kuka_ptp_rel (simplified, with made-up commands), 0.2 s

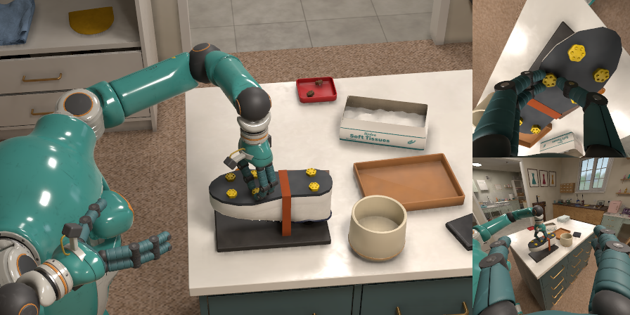R joints 39 62 53 131 -62 79 -78, 283 -251 450, 54 84 -7, 84 -54 1, 126, tips 0 -75 146, 12 74 147, -12 74 147. L joints 92 60 -56 105 -81 103 -158, 442 166 162, 0 -1 -100, -71 70 0, 15, tips 0 16 145, 12 -16 146, -12 -16 146. Torso joints 476. Base. Camera 603 -1137 1364, -12 75 -65, 99 12 -4

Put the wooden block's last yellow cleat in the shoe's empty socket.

L: PTP_REL {A1 0.42, A2 -0.38, A3 -0.29, A4 -0.39, A5 0.20, A6 0.33, A7 2.85}
L: GRIP(12.5)
L: SET_thumb({thumb_x 0.0, thumb_y 1.1, thumb_z 0.6})
L: SET_index({index_x 0.0, index_y -2.4, index_z 1.0})
L: SET_middle({middle_x 0.0, middle_y -1.6, middle_z 0.1})
